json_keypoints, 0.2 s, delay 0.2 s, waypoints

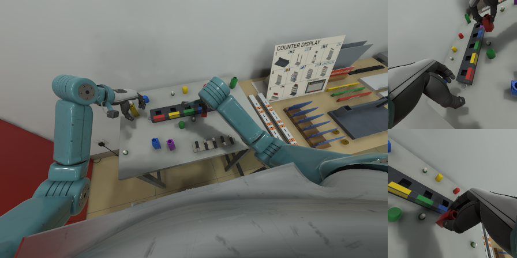R 479 -154 93, 0 0 -100, 95 -30 0, 21, tips 15 27 124, 21 63 125, 4 63 125. L 506 133 122, -3 2 -100, -77 63 4, 53, tips 15 -12 125, 21 -81 126, 4 -80 125. Base. Camera 130 -16 552, 48 -12 -87, -25 -97 0
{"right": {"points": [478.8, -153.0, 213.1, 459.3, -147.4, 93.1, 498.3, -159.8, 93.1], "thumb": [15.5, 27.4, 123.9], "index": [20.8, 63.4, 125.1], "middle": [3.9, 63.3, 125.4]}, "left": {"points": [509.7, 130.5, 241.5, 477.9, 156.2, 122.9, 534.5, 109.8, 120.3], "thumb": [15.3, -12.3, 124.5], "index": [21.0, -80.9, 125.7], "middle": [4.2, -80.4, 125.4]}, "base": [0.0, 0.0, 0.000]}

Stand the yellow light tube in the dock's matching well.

{"right": {"points": [516.1, -45.8, 226.1, 503.1, -43.5, 106.1, 529.3, -49.3, 106.2], "thumb": [17.2, 43.4, 119.4], "index": [20.4, 53.6, 122.2], "middle": [4.1, 57.5, 123.4]}, "left": {"points": [583.1, 171.8, 214.5, 569.9, 202.1, 94.5, 595.4, 141.4, 94.5], "thumb": [15.4, -16.2, 124.5], "index": [21.1, -77.3, 125.4], "middle": [4.2, -79.4, 125.1]}, "base": [0.0, 0.4, 0.000]}
